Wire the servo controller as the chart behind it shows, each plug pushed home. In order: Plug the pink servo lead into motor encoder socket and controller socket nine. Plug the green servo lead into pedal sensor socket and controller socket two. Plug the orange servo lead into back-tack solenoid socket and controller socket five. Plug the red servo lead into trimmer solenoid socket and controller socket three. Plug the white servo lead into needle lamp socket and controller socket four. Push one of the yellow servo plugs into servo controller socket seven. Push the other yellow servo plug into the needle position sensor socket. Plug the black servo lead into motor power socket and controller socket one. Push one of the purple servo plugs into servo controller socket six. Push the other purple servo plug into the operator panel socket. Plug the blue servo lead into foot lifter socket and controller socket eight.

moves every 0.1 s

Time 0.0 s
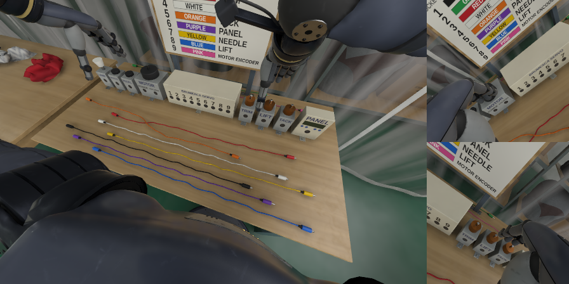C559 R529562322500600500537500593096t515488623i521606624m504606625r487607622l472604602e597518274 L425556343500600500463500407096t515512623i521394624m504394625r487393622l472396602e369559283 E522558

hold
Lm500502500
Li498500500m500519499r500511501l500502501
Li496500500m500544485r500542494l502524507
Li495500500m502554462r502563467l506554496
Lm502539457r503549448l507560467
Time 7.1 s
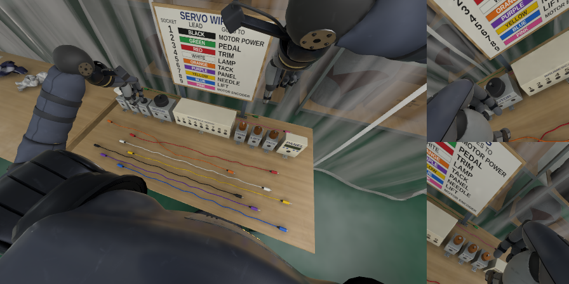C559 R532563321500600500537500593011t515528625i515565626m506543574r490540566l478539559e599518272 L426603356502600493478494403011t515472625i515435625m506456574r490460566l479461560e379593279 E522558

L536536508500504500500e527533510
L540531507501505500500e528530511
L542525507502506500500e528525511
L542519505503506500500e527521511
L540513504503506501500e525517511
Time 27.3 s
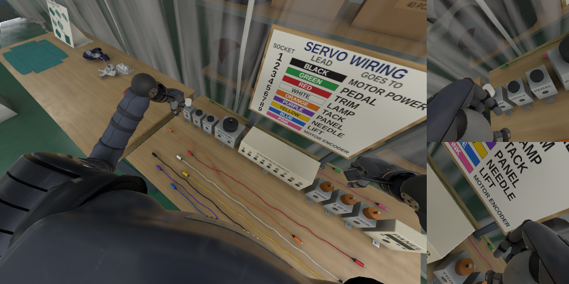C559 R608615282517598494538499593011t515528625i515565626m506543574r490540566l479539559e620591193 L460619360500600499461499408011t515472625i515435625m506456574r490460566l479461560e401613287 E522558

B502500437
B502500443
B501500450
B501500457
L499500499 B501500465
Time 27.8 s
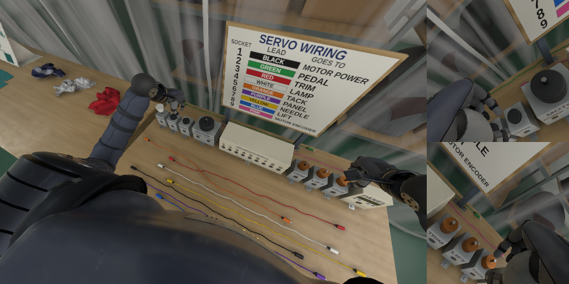C559 R608615282517598494538499593011t515528625i515565626m506543574r490540566l479539559e619591190 L460619360499600499461499408011t515472625i515435625m506456574r490460566l479461560e403613290 E522558

B501500474
R499500501 L499500500 B500500483
R499500502500499500500 L498500500 B500500491
hold
hold
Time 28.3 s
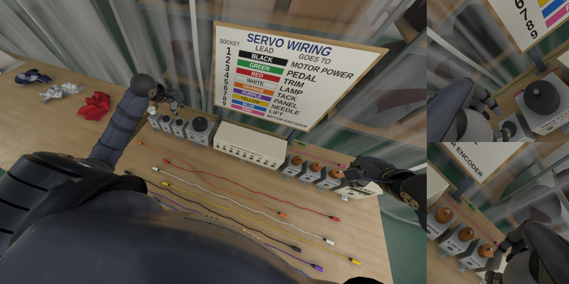C559 R608615282517598494537499593011t515528625i515565626m506543574r490540566l479539559e619591190 L459619360500600499461499408011t515472625i515435625m506456574r490460566l479461560e403613290 E522558

hold
E490498
E466494
E437489
E421486
E427486
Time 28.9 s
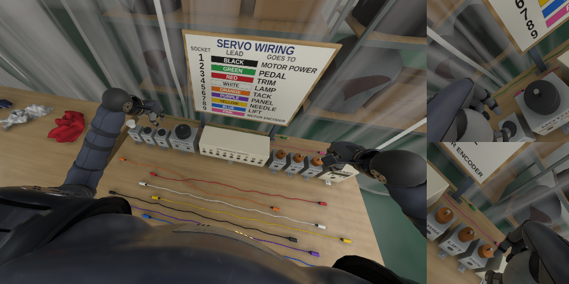C557 R595616304518598498517499599011t515528625i515565626m506543574r490540566l479539559e625592216 L433620349500600499482499402011t515472625i515435625m506456574r490460566l479461560e392613268 E510556

E452491
hold
hold
hold
hold
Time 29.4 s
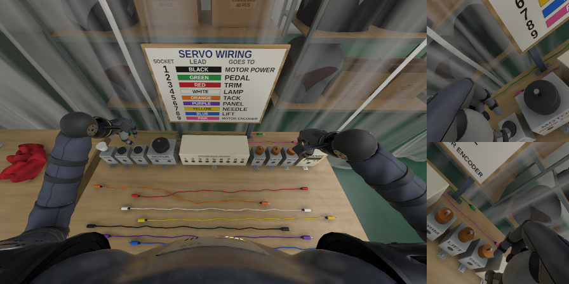C555 R581617319518598501500499600011t515528625i515565626m506543574r490540566l479539559e625592238 L414621336500600499498499400011t515472625i515435625m506456574r490460566l479461560e387614250 E500554

hold
hold
R512502507 L502503509
R525505514 L504507518500501500500
R534507520 L505509524
R539508524500501500500 L504510527
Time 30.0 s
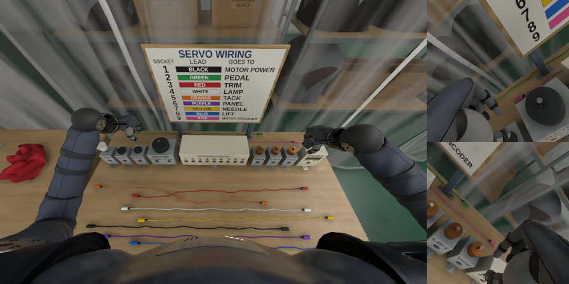C555 R592619325518598500500500600011t515528625i515565626m506543574r490540566l479539559e627590235 L416624345500600499497499400011t515472625i515435625m506456574r490460566l479461560e389614255 E500554

R541508525 L503510530
R541507526 L503510532500501500500
R540508528 L501510533
R537510531 L501511533
R530511536 L501513532501500500500
